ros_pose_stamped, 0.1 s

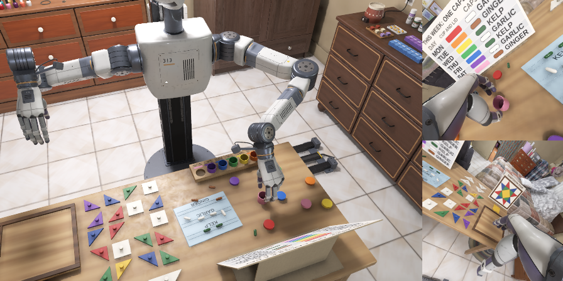R 354 -493 278, 0 0 -100, 100 0 0, 96, tips 15 -12 123, 21 106 124, 4 106 125, -13 107 122, -28 104 102. L 636 189 55, 0 0 -100, -100 -8 0, 45, tips 15 -17 125, 24 -77 125, 6 -77 126, -10 -41 66, -21 -39 60. Base. Camera 1266 -197 1025, -68 20 -71, 27 96 1
right_pose: {position: {x: 0.3543, y: -0.4934, z: 0.2777}, orientation: {x: -0.707, y: -0.707, z: 0.000, w: 0.000}}
right_gripper: {position: 0.0960}
right_thumb: {thumb_x: 0.0149, thumb_y: -0.0120, thumb_z: 0.1231}
right_index: {index_x: 0.0211, index_y: 0.1056, index_z: 0.1242}
right_middle: {middle_x: 0.0039, middle_y: 0.1063, middle_z: 0.1253}
right_ring: {ring_x: -0.0126, ring_y: 0.1067, ring_z: 0.1216}
right_little: {little_x: -0.0282, little_y: 0.1044, little_z: 0.1022}
left_pose: {position: {x: 0.6364, y: 0.1891, z: 0.0546}, orientation: {x: -0.735, y: 0.678, z: 0.000, w: 0.000}}
left_gripper: {position: 0.0452}
left_thumb: {thumb_x: 0.0150, thumb_y: -0.0168, thumb_z: 0.1247}
left_index: {index_x: 0.0236, index_y: -0.0770, index_z: 0.1251}
left_middle: {middle_x: 0.0059, middle_y: -0.0769, middle_z: 0.1256}
left_ring: {ring_x: -0.0102, ring_y: -0.0406, ring_z: 0.0661}
left_little: {little_x: -0.0211, little_y: -0.0392, little_z: 0.0597}
base: {forward: 0.0000, left: 0.0000, turn_left: 0.000}

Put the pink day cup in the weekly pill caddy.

right_pose: {position: {x: 0.3543, y: -0.4933, z: 0.2777}, orientation: {x: -0.707, y: -0.707, z: 0.000, w: 0.000}}
left_pose: {position: {x: 0.6371, y: 0.1899, z: 0.0396}, orientation: {x: -0.735, y: 0.678, z: 0.000, w: 0.000}}
left_gripper: {position: 0.0448}
left_thumb: {thumb_x: 0.0149, thumb_y: -0.0163, thumb_z: 0.1247}
left_index: {index_x: 0.0236, index_y: -0.0772, index_z: 0.1251}
left_middle: {middle_x: 0.0059, middle_y: -0.0768, middle_z: 0.1256}
left_little: {little_x: -0.0216, little_y: -0.0394, little_z: 0.0596}
base: {forward: 0.0000, left: -0.0002, turn_left: 0.000}
